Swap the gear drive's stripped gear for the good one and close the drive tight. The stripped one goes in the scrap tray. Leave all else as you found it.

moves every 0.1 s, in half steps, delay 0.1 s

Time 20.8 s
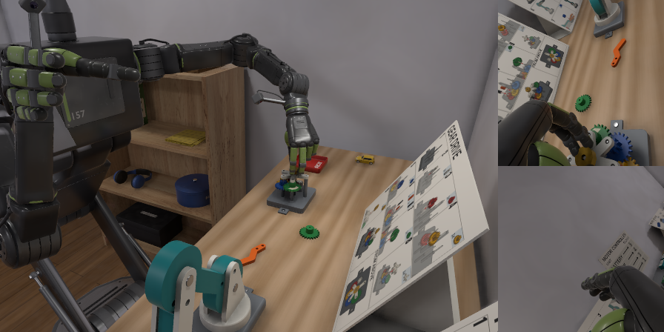C525 R460517341596503473475478406096t515488623i521606624m504606625r487607622l472604602e398595375 L527600455500600500476500597015t516467624i525437625m506437625r490457556l478458551e492534545

L496498498500434500500e498500504
L498498499500432500500
L498498499500426500500t504467484i496516494m500517492
L499498497501420498500
L499498497501412498500
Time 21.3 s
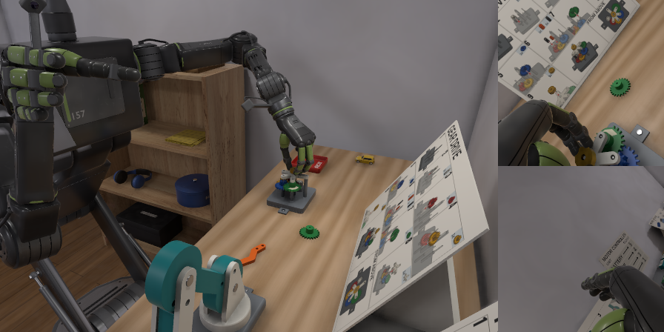C525 R460517341596503473475478406096t515488623i521606624m504606625r487607622l472604602e398595375 L527600455500600501422499563015t515467623i525437625m506437625r490457556l478458551e493534542

L499498497498406499500
L501498498498400499500e530494421
L501498498500400500500
L501498498502402501500
L501498498500400500500e517504406
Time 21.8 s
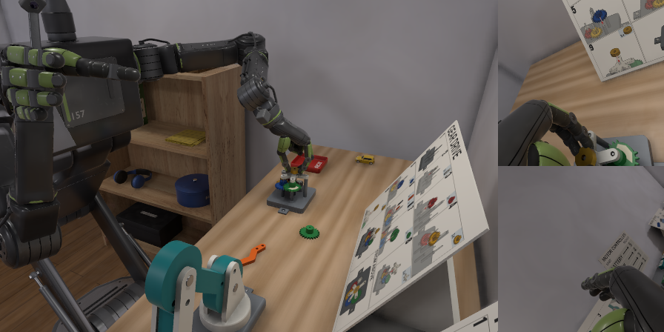C525 R460517341596503473475478406096t515488623i521606624m504606625r487607622l472604602e398595375 L527600454500600500402500480016t515468624i524437625m507437625r490457556l478458551e500534522

L501498498500400500500
L500498500502402501500t503467485i497515494e506500416
L500498500502404501500e500480420
L500498500500408500500e494462421
L500498500500420500500t503468486m499516493e491466437
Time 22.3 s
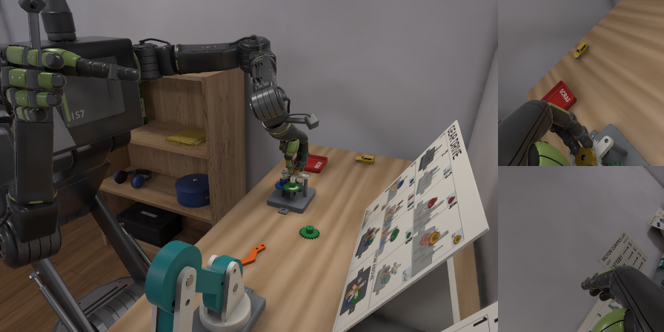C525 R460517341596503473475478406096t515488623i521606624m504606625r487607622l472604602e398595375 L527600454501600501455501411015t515467624i525438624m507437625r490457556l478458551e501531501

L500496500500432500500e493486452
L500498500499450502500
L499498502499466502500e496498480
L497498501498484499500t504470487i496514495
L497498501500494500500t504471488m500516493
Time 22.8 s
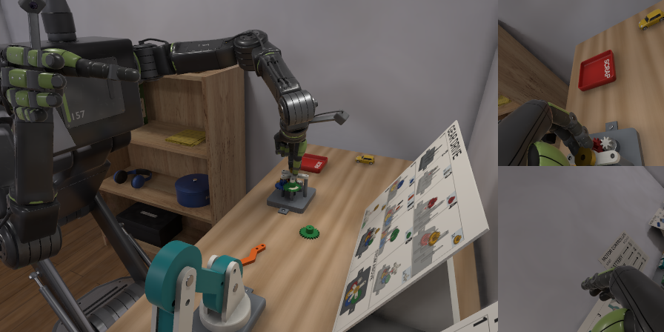C525 R460517341596503473475478406096t515488623i521606624m504606625r487607622l472604602e398595376 L528600454500600501502501400015t514467624i525438624m506436625r490457556l478458551e499528493

Lt503479492i497510497m500512495
L498498499500500500500t502480492m500511495
hold
Lt502477492i498512496m500513495
Lt501486496i499507498m500508497
L497496501t500498500i500501500m500501500
L499496502500504500500t500502500i499498500m500498500
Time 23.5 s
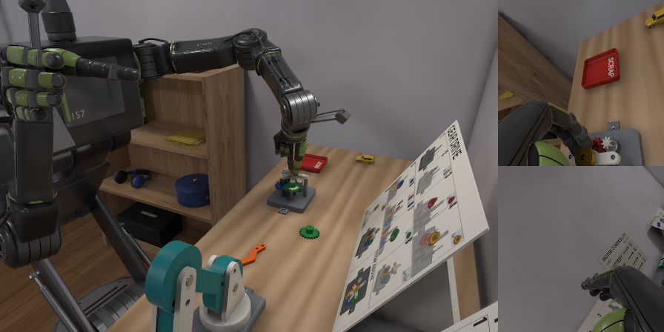C525 R460517341596503473475478406096t515488623i521606624m504606625r487607622l472604602e398595376 L528600454500600501503501400017t515468624i525436625m505436625r490457556l478458551e499528493

L497496501500516500500t500503500i499496500m500496500
L497494501500532500500t500509500i499492500m500492500r500501501l500501501
L497494501500550500500t500509500i500492500m501492500r500501502
L497496501500568500500t500506500i500496500m501496500r500502506l501502505e499476529
L496496503500586500500m501500500r500501504l501501504
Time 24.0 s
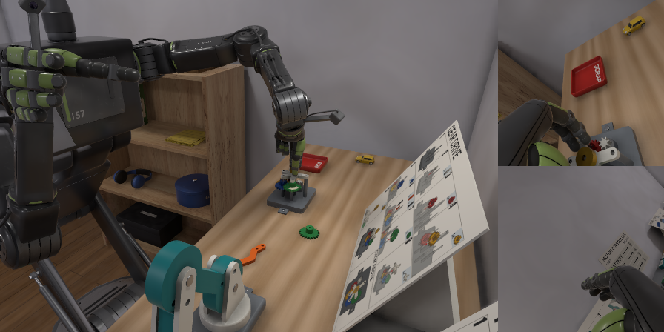C525 R460517341596503473475478406096t515488623i521606624m504606625r487607622l472604602e398595375 L528599454500600501473501404035t515477624i524427625m506427625r490458557l478459552e499525498

L496496503500598500500i500501500l501501506
L496498503502600501500i500501500r500502503e498480568
L498498504502600501500r500502503l500501503
L496498503499602502500r500501503l500500502e492506592
L496500503499602502500
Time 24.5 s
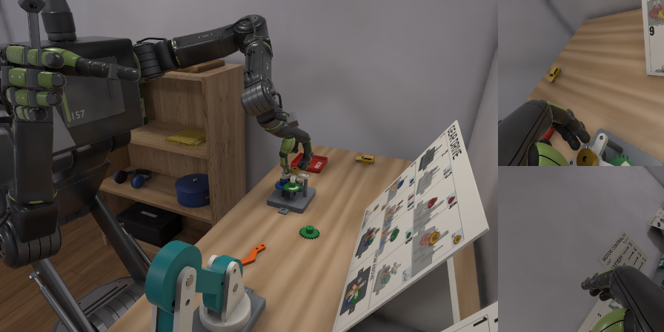C525 R460517341596503474475478406096t515488623i521606624m504606625r487607622l472604602e398595376 L527599454500600501407500463035t515478624i524428625m507428625r490461564l479461559e499521518

L497498501500602500500r500499502e482528605
L498498504500600500500
L498500504500596500500
L499498502499592502500
L499498502499578502500
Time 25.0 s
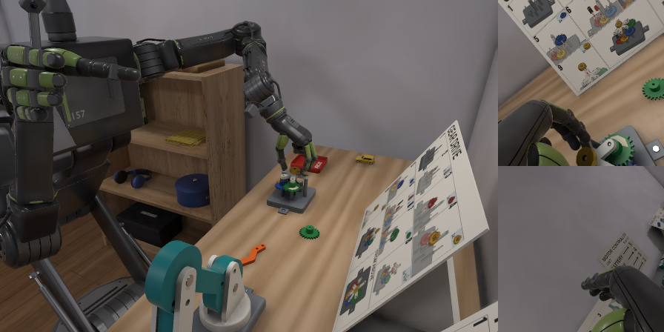C525 R460517341596503474475478406096t515488623i521606624m504606625r487607622l472604602e398595375 L527599455500600502415499553035t515478624i524428625m507428625r490460566l479461560e493527541

L501498503497568501500
L501498503499564502500
L502496501500562500500
L501496498500562500500e504528502
L498498499500562500500e506542496
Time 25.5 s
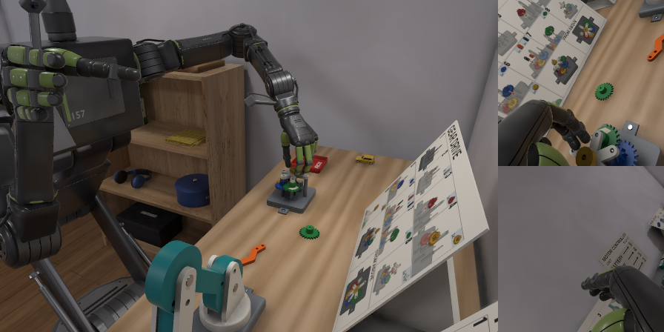C525 R460517341596503473475478406096t515488623i521606624m504606625r487607622l472604602e398595376 L527599455500600501462499593035t515478624i524428625m507428625r490460566l479461560e492530544

L499498502500568500500e510550489
L497496501500576500500
L498496499500584500500
L499498497500592500500
L498498499500598500500
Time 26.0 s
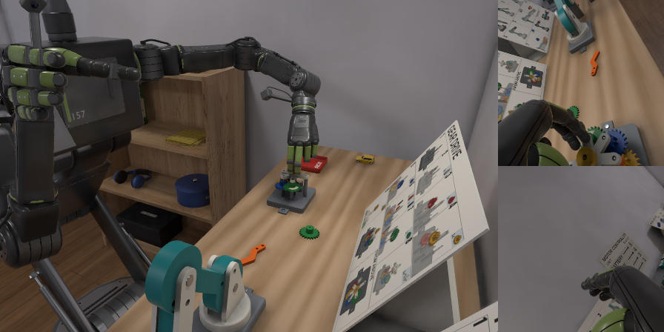C525 R460517341596503473475478406096t515488623i521606624m504606625r487607622l472604602e398595375 L528599455500600501531499595035t515478624i524428625m507428625r490460566l479461560e497540535

L498498499500602500500
L498500499500602500500
L498500499502588501500e516500401
L498500499503572499500
L498498499503554499500
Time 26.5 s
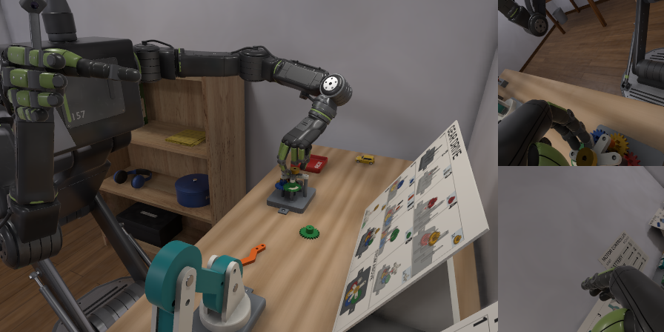C525 R460517341596503473475478406096t515488623i521606624m504606625r487607622l472604602e398595375 L528600455499600500592501538035t515478624i524428625m507428625r490460566l479461560e501542511

L497498501503534499500
L499498502501516498500
L499498502
hold
hold
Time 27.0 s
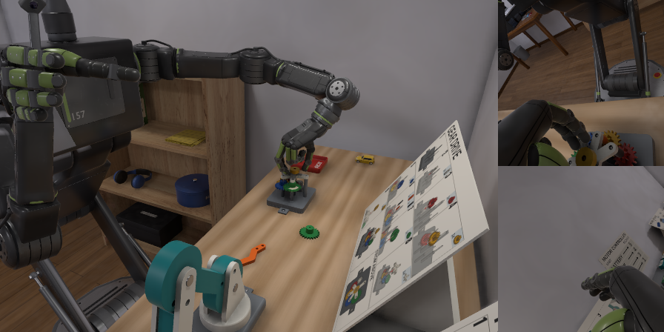C525 R460517341596503473475478406096t515488623i521606624m504606625r487607622l472604602e398595375 L528600455500600500599500516035t515478624i524428625m507428625r490460566l479461560e501542506

Lt500494500i500507500m500507500
Lt500489500i500512500m500512500
Lt500499500i500501500m500501500
Lt501487497i499505498m499505497r500500499l500500499
Lt503473490i498512496m499512494r500500497l500500497
Lt505459479i497521492m499521490l501500497
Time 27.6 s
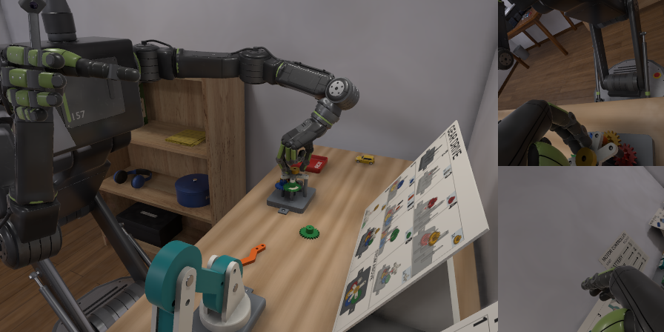C525 R460517341596503473475478406096t515488623i521606624m504606625r487607622l472604602e398595375 L528600455500600500599500517019t516470624i524435625m506435624r490460565l478461559e501542506

L496498500500498500500t505460479i497521492m499520491r500500497
L496496500500488500500i497522491r500500497l501499498e502494505
L497496501501476498500l501500498
L496496500501462498500r500500497l500500498
L496496500500446500500i495519493m501519491l500500498
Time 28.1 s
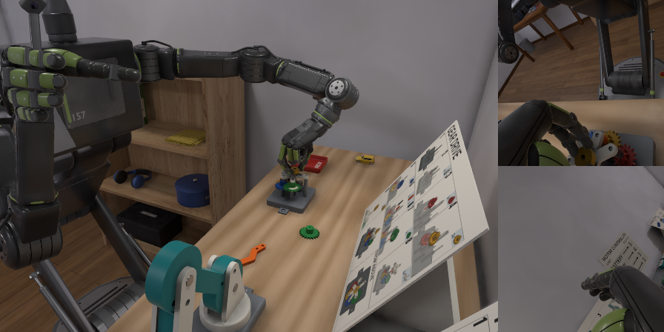C525 R460517341596503473475478406096t515488623i521606624m504606625r487607622l472604602e398595375 L528600455501600501596499529014t516467623i525439624m504438624r490460561l479460555e501541511

L496496500498428499500t505463480i495518493r500499497l500500498
L496496500498416499500t504464482i496518493m502518492l500499498e487492585
L496498498498408499500t502466482m503516492l500499498
L496498498498406499500t501467484i496518493r499499499
L496498500499406497500t501468485i495516494m500515493l500499499
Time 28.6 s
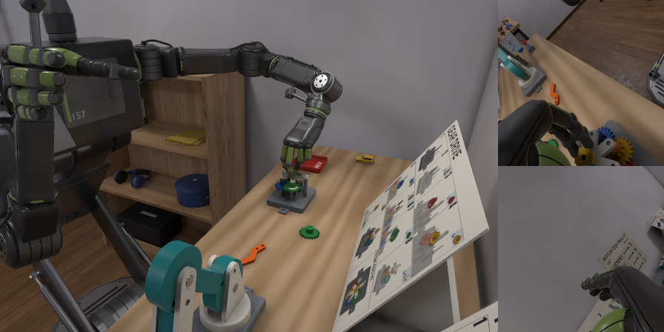C525 R460517341596503474475478406096t515488623i521606624m504606625r487607622l472604602e398595375 L528600455500600501551499586014t517467623i526438625m506438624r490459557l479459552e497540534

L496498500498408499500t501471487i496515494m500514494r500499499e471478564
L496498498498416499500t500472488i497515494r500499499
L498498499500426500500r500499499e483470530
L498498499500432500500t501472488i496514495m500514494r500499499
L498498499500434500500
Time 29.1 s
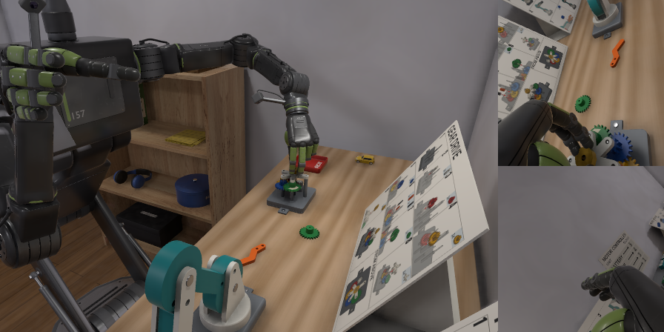C525 R460517341596503473475478406096t515488623i521606624m504606625r487607622l472604602e398595375 L527600455501600501477499597015t516468623i525438625m506437625r490458556l478458551e492533545

L498500499500434500500t502471487e499502502
L498500499500432500500t502469486i497515494m499515493
L498498499498426499500
L501498498498420499500t502468485i497517493m500516492
L501498498500412500500
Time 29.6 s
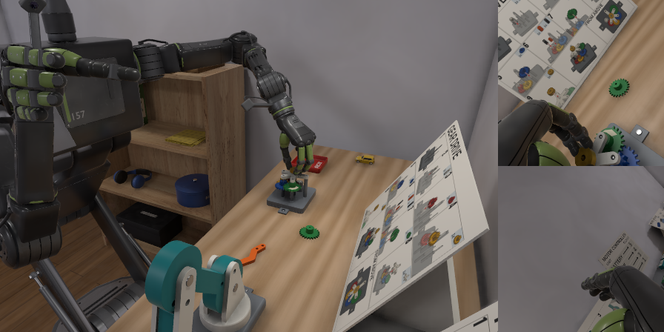C525 R460517341596503473475478406096t515488623i521606624m504606625r487607622l472604602e398595375 L527600455500600500423500564015t516467623i524438625m505437625r490457556l478458551e493534543

L501498498501404498500t502467484
L501498498501402498500
L501498498500402500500e528496411
L501498498500402500500
L501498498501402498500
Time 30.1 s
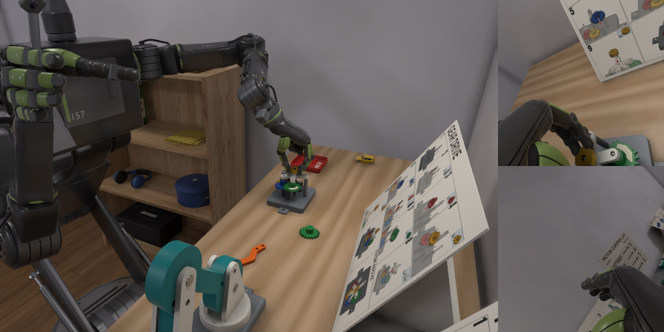C525 R460517341596503473475478406096t515488623i521606624m504606625r487607622l472604602e398595376 L527600454500600500402500482015t515468623i525439624m507437624r490457556l478458551e500534523

L503498499500400500500e512512412
L503498499500400500500t505467485i496515494e506490411
L500498500500404500500e500468415
L500498500500408500500e493456419
L500498500499420502500e492468436
